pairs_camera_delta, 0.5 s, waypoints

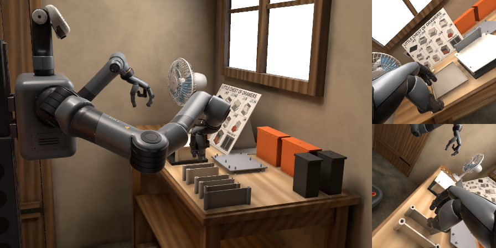R 45 112 1444, -3 96 28, -35 -28 89, 19, tips 17 29 124, 25 65 124, 6 64 124, -13 40 67. L -204 -93 1855, -1 98 21, -93 7 -36, 50, tips 17 -13 124, 27 -80 125, 6 -80 124, -13 -40 67. Base. Camera 1262, 1 -98 -21

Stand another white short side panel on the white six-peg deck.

R: position x=-1 y=+44 z=+11 rotation rx=-0.1 ry=-0.1 rz=+0.5 grip=+1 thumb thumb_x=+0 thumb_y=+0 thumb_z=+0 index index_x=+0 index_y=+1 index_z=+0 middle middle_x=+0 middle_y=+0 middle_z=+0 ring ring_x=+0 ring_y=+0 ring_z=+0 | L: position x=+0 y=+0 z=+0 grip=+1 thumb thumb_x=+0 thumb_y=+0 thumb_z=+0 index index_x=+0 index_y=+0 index_z=+0 middle middle_x=+0 middle_y=+0 middle_z=+0 ring ring_x=+0 ring_y=+0 ring_z=+0 | base forward=+0 left=+0 turn_left=+0.0
